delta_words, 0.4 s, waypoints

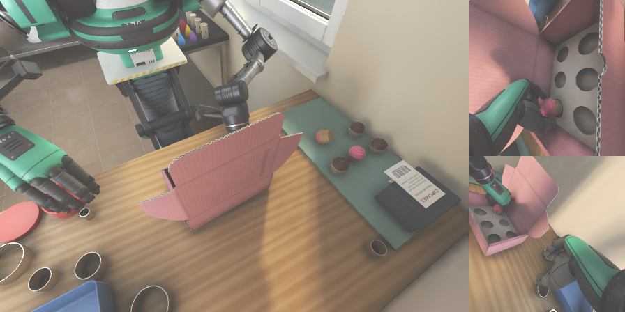R -284 347 185, 11 99 -7, 86 -13 -49, 40, tips 15 19 124, 21 74 126, 4 74 125, -13 75 122, -28 77 109. L 34 498 293, 41 91 -9, 24 -1 97, 22, tips 15 -21 124, 15 -73 125, 6 -44 68, -10 -41 60, -21 -40 55. Base. Camera 1397, 0 81 59, 100 0 0

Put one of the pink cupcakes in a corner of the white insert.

R right 0t500500500i500499499m500500500r500500500l500500500 L down 15 close 15t500497500i500504500m500500500r500500499l500499499 B500500500
